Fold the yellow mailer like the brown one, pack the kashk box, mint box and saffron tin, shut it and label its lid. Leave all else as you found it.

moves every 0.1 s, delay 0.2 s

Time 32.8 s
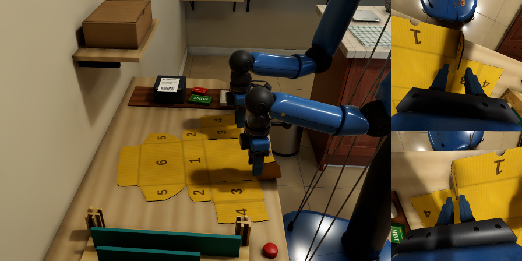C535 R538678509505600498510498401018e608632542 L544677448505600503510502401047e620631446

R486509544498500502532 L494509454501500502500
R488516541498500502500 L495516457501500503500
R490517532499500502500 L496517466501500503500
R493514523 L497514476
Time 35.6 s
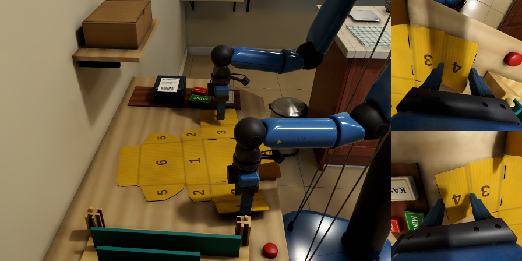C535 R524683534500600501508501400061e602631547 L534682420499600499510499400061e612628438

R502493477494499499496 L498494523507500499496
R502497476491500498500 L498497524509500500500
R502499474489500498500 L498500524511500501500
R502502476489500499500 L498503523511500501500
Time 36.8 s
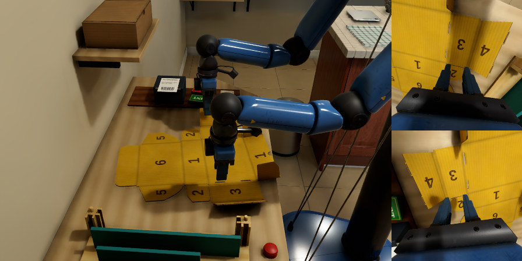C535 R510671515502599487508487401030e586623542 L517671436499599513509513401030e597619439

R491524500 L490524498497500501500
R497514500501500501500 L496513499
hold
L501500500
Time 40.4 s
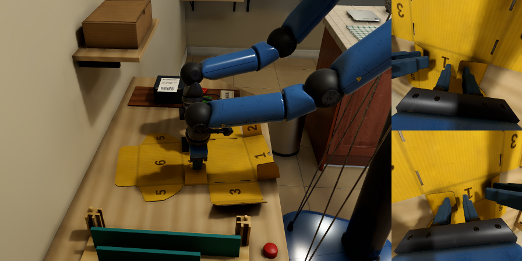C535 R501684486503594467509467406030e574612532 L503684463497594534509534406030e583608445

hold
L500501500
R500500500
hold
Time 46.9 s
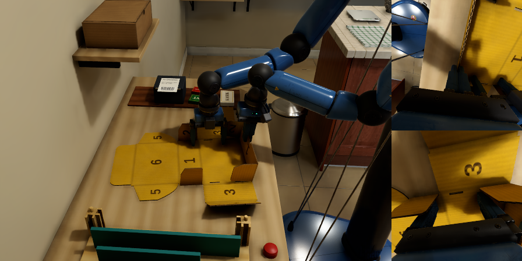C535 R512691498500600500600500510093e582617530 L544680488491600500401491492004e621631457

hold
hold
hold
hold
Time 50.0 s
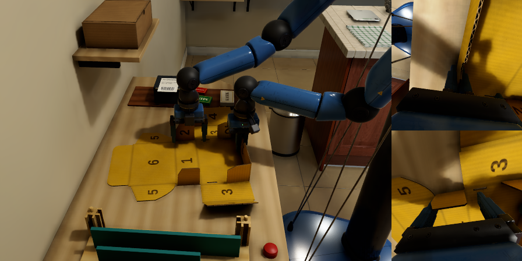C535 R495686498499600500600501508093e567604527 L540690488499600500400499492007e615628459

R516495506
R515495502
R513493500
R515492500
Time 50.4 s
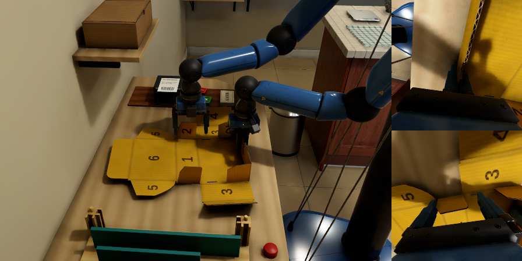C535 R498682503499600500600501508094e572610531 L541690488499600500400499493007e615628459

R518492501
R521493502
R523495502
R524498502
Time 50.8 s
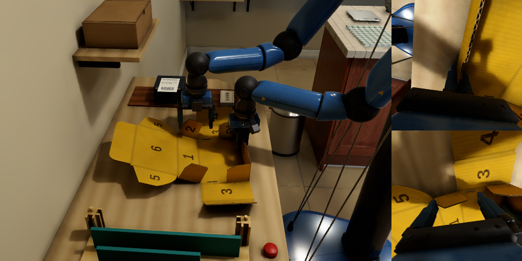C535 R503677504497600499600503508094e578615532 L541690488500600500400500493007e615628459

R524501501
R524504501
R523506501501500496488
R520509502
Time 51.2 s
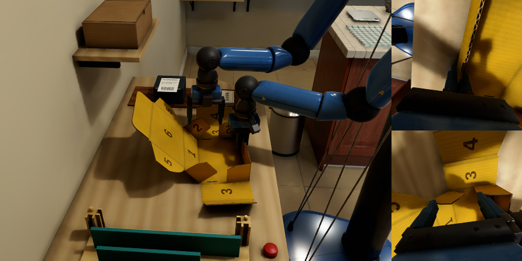C535 R511673504496600499600504508094e585621534 L541690488500600500400499493007e615628459

R516511502500500495479
R512513501
R508513501501500496500
R505511501
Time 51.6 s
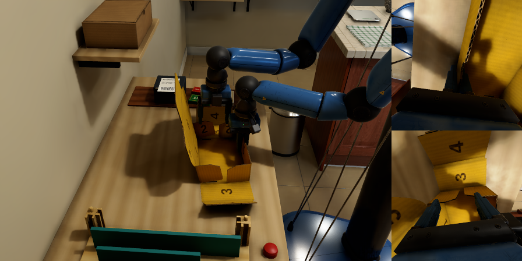C535 R518673505497600499600503508074e592625536 L541690488499600500400499493007e615628459

hold
hold
L499504500500499499535
hold
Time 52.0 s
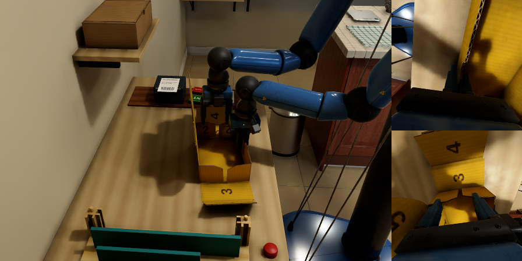C535 R519674505497600500600503508072e593625536 L541690488499600500400499493007e615628459

hold
hold
hold
hold
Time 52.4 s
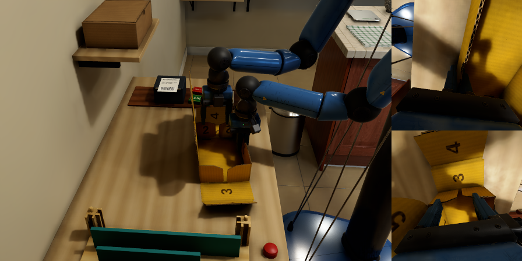C535 R519674505498600500600502508072e592625536 L541690488499600500400499493016e615628459

L499501500
hold
L499496499500495499500
L499487496500488499500
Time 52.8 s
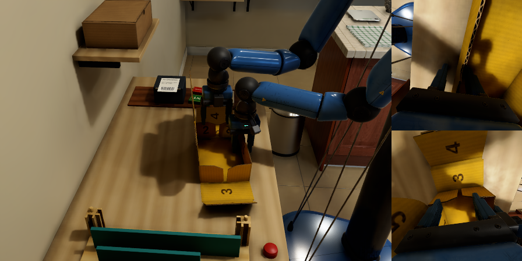C535 R519674505498600500600502508072e592625536 L541691488499600500400499492042e615628459

L499480494500483500500
L499479493500481500500
L499479493500481500500
L499479493500482500500
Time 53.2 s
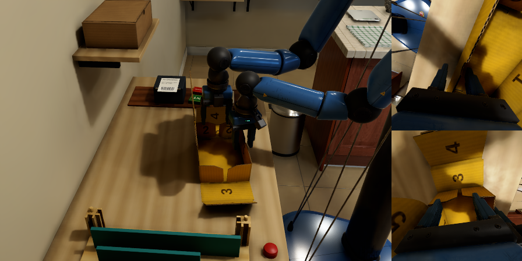C535 R519674505498600500600502508072e592625536 L541684486500600500404499473042e616628458

L498480492500482499500
L497480491500482499500
L495482488500482500500
L492487484500481500500
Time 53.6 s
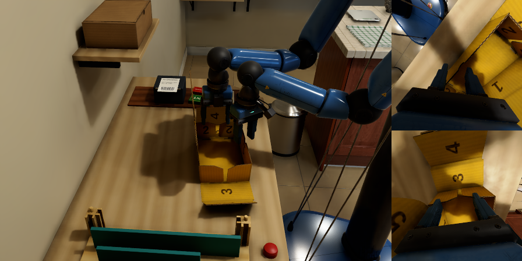C535 R519674505498600500600502508072e592625536 L541674482500600500415500447042e616629457

L490492482500481500500
L489497481500482500500
L488500480500482499500
L488500479500482499500
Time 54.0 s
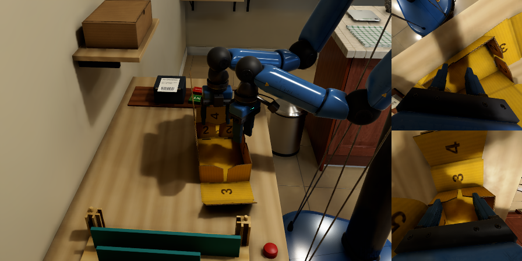C535 R519674505498600500600502508072e592625536 L538669475499600500434499425042e614628455

L488501479500482500500
L488501480500482500500
L488501480499482500500
L488501479499481500500
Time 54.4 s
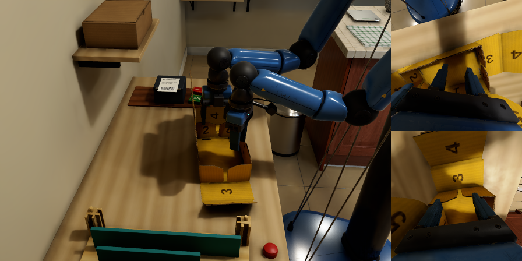C535 R519674505498600500600502508072e592625536 L534669466500600500458500409042e611627453

L488501479500481500500
L488501479500482500500
L488506480500483500500
L488514481500485500500
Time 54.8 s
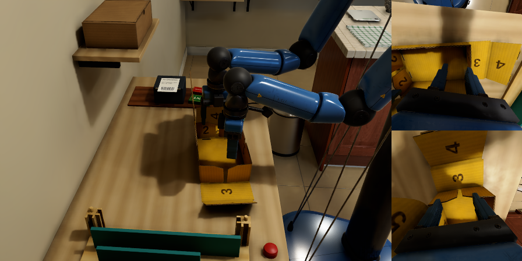C535 R519674505498600500600502508072e592625536 L529669456500600500486500401042e607626450

L490527484500490500500
L492541490
L495544495
L497536498
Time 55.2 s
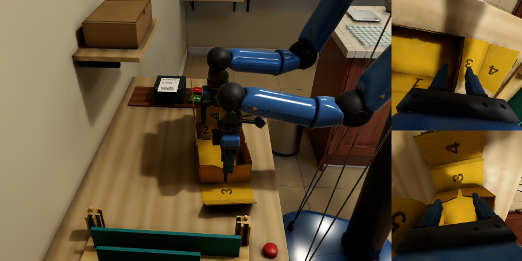C535 R519674505498600500600502508072e592625536 L525678449500600500505500400042e604624447

L497524499
L498513500
L499506500
L499506500500500500460
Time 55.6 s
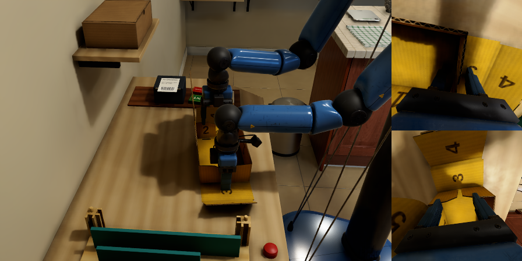C535 R519674505498600500600502508072e592625536 L524691447500600500505500400042e603623447

L499506500500500500460
L499506500500500500460
L499506500500500499463
hold
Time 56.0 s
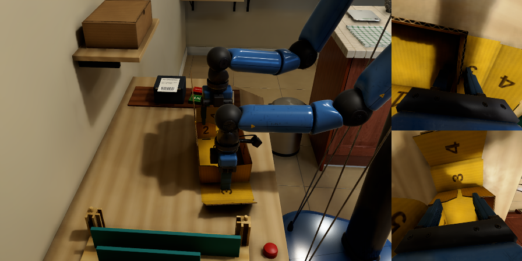C535 R519674505499600500600501508072e592625536 L524691447499600500505500400029e603623446

L499506500500500500500
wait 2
L499508500
L499510500
L499512500
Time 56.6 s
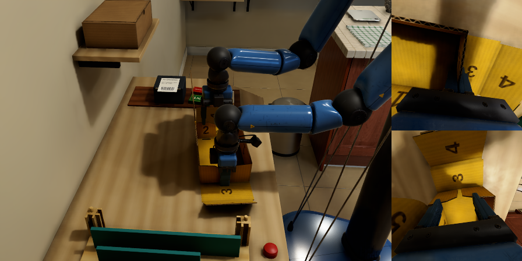C535 R519674505499600500600501508072e592625536 L524691447500600500505500400006e603623446

hold
hold
R502497501500503498460
R502485503500506498460
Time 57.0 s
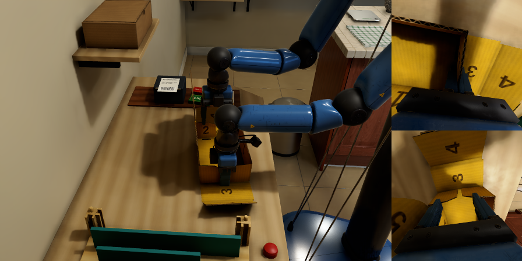C535 R519674505498600500600502508072e592625536 L524691447500600500505500400006e602623446

R499485507500511499460
R498495512500516499500
R498501515499518499460
R498501516499518499460
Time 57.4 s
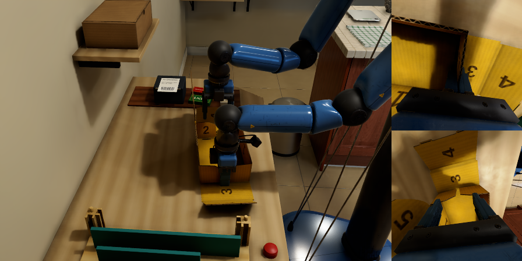C535 R520669507500600500600500498069e592625537 L524691448500600500505500400006e603623446

R498501516500518499460
R498502515500518498500
R498502515499518499500
R497502515499518499500
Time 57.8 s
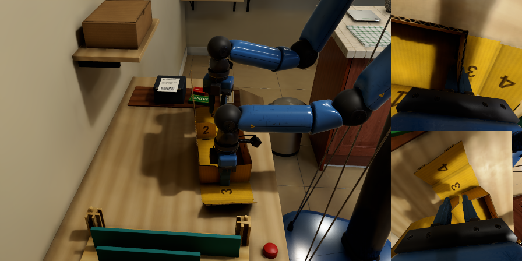C535 R521669514501600499596499470021e594626540 L524691448500600500505500400006e603623446

R497502515500518499500
R497502515500518499500
R496503515500518499500
R494505515500518499500
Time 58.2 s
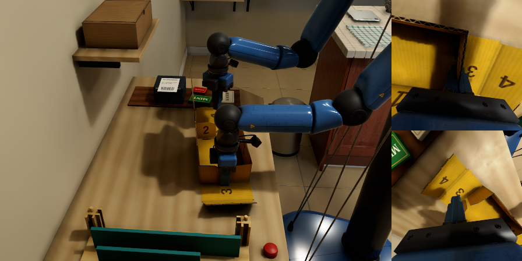C535 R521669521501600497583497445000e595627543 L524691448500600500505500400006e603623446

R493506514499518499500
R492506514499517499500
R492506514500518499500
R492506513500518499500
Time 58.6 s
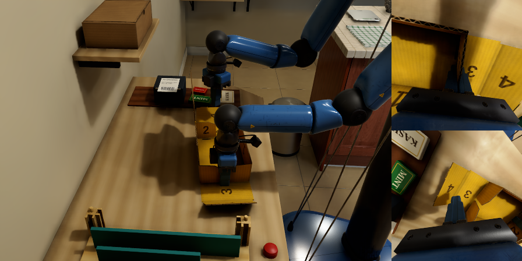C535 R520670528501600496565496424000e595628545 L524691448500600500505500400006e603623446

R492507514500518499500
R492506514500518499500 L500512500
R491506514499518499500
R491506513499518499500
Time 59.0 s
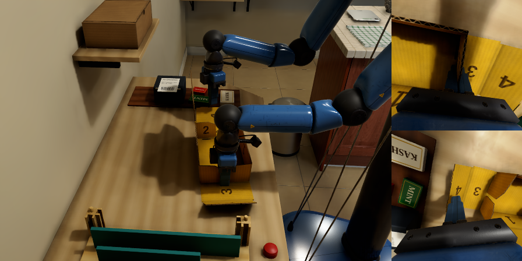C535 R517672534501600495541495409000e594627548 L524691448500600500505500400006e603623446

R492506514500518499500
R493505513500516499500
R494504507500510500500
R496502501500503500500
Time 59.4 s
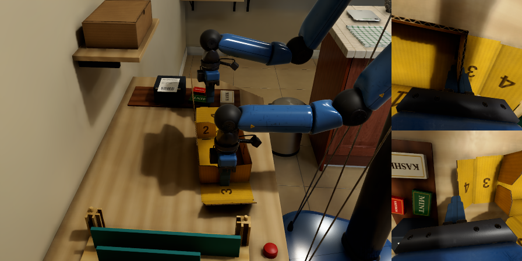C535 R515674541501600494514493401000e593627550 L524691448500600500505500400006e603623446

hold
hold
hold
hold
R497502499
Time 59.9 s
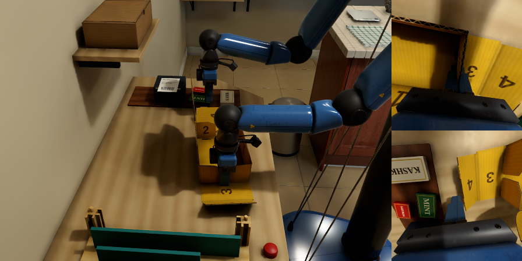C535 R514675543500600493505493400000e592627551 L524691448499600500505500400006e603623446

R496503499
R495503498
hold
hold
R498501500
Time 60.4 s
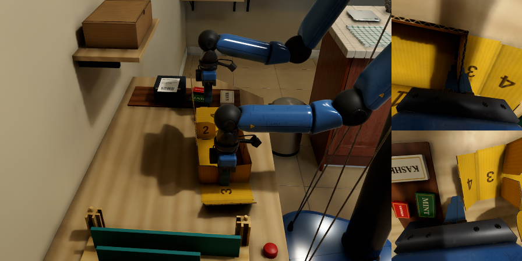C535 R513675543500600493505493400000e592626550 L524691448499600500505500400006e603623446

R498502500
R498514500499500500500
R498529500498500500500
R498532500496500499500
R498527497493500499500
R498518487488500500500
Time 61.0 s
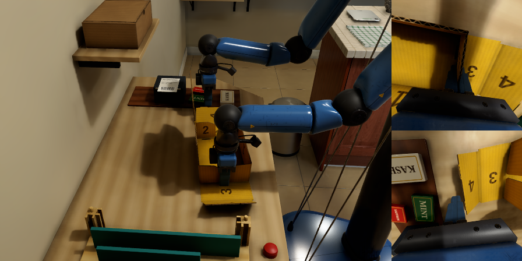C535 R513681543500600492505492400000e592627551 L523691448499600500505500400006e603623446

R499510477484500500500
R499504472482500499500
R500502471481500499500
R500496477487500499500
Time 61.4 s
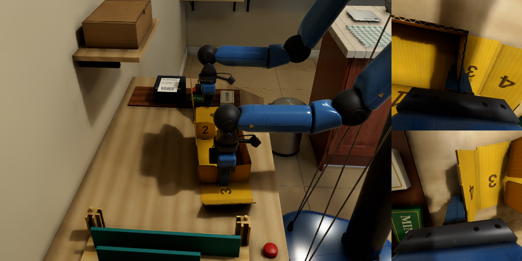C535 R513690538501597475505474403000e592626552 L523691448500600500505500400007e602623446

R499488485495500500500
R498479486498501503500
R499473483499503507500
R499472478500506512500
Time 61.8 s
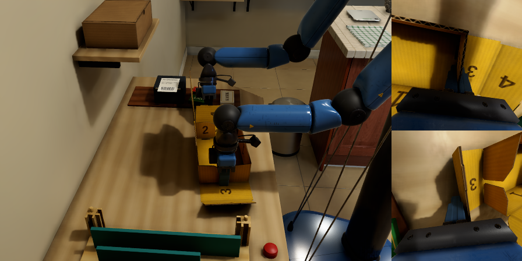C535 R514687528502590457505457410000e592626553 L523691448500600500505500400007e602623446

R499476474501507515518
R500483473501507516500
R500490475501508516534
R500497477501507515500
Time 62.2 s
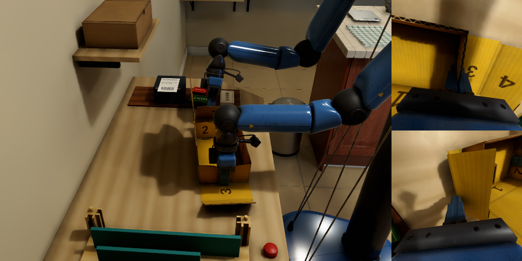C535 R514675520483589457505458410000e603631550 L523691448500600500505500400006e602623446

R500502479501506515527
R500502480502506514500
R501501480502505512500
R501504478503503508500
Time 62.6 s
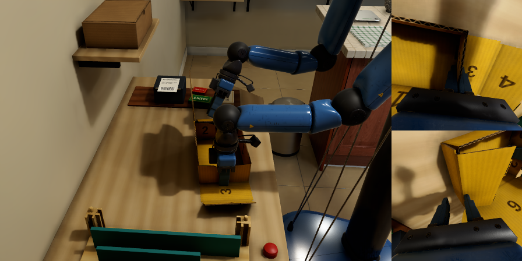C535 R515671510458582462505460408041e617634549 L523691448500600500505500400006e602623446

R499507481504501503500
R498513488507500500500
R498518494510500500492
R498520498511499500500
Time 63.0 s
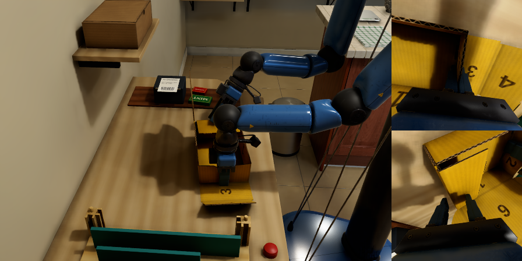C535 R516672503445577468505465407041e622635549 L523691448500600500505500400006e602623446

R499521501512500500490
R498519502513500500500
R498517502512500500490
R497513505511500500490
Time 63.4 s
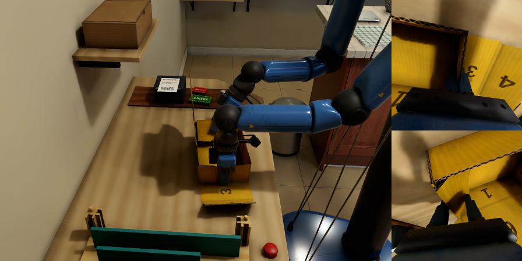C535 R516679502445581481505481402033e620634547 L523691448500600500505500400006e602623446

R498512506510500500490
R498511505507500499476
hold
hold
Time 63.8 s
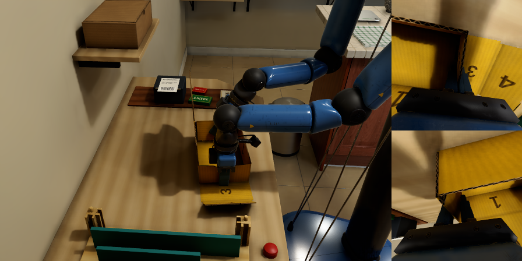C535 R516683504443582495506498400018e618634545 L523691448499600500505500400006e602623446

hold
hold
R498498496495500499517
R498490493490500498527
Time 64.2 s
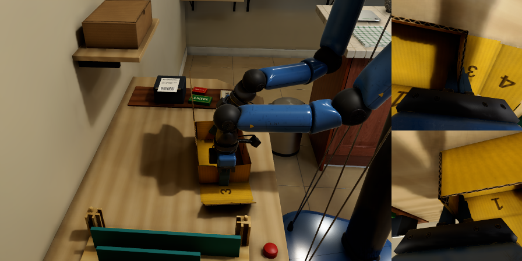C535 R516683504444582496506499400013e618634545 L523691448499600500505500400006e602623446

R498486492488500499500
R498486492487500500500
R498485491485500500500
R499492495489500499503
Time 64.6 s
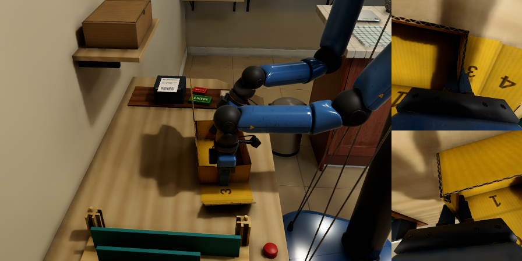C535 R516681504445583489505491401015e619634546 L523691448499600502505502400006e603623446

R498504498498500499500
R497513500506500500490
R498516502511500500490
R498516504513500500460
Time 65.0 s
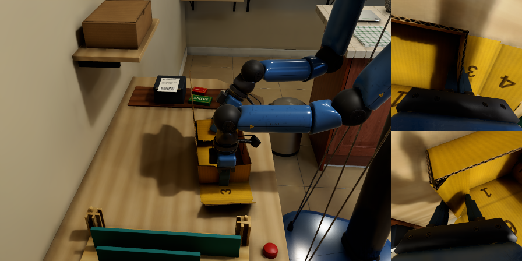C535 R516678502445581479505478403040e620634547 L523691447500600500505500400007e602623446

R498513505512500500500
R499512503508500500500
R499512502505500499500
R499511501503500499500
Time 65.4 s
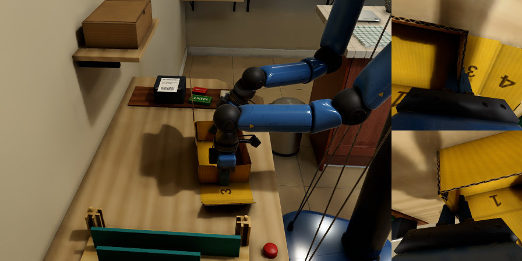C535 R516682504444582493505495400014e618634546 L523691447500600500505500400006e602623446

hold
hold
R499511500
hold
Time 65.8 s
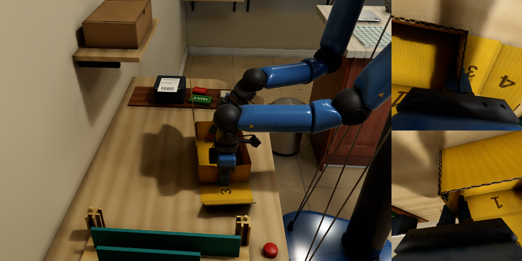C535 R516682504443582496506499400013e618634545 L523691447500600500505500400006e602623446

hold
hold
hold
hold
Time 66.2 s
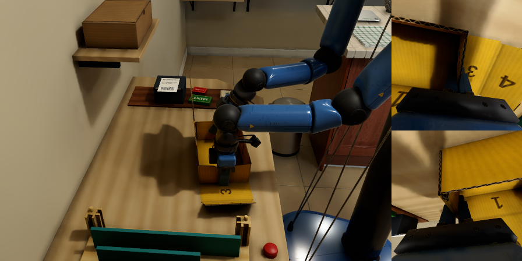C535 R516682504443582496506499400012e618634545 L523691447500600500505500400006e602623446

hold
hold
hold
hold
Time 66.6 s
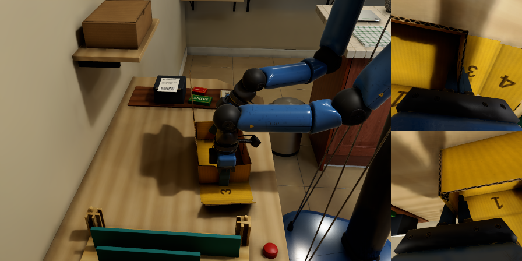C535 R516682504443582496506499400012e618634545 L523691447500600500505500400006e602623446

hold
hold
hold
R499511499501500499509
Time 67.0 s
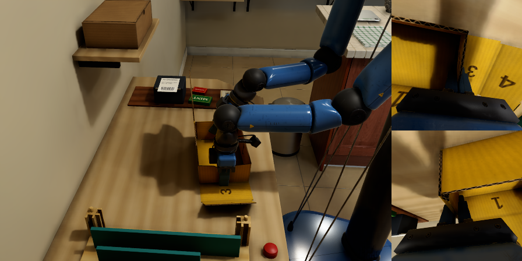C535 R516682505443582496506500400012e618634545 L523691447500600500505500400006e602623446

R499512499
R499513499
R499513500500500499509
hold
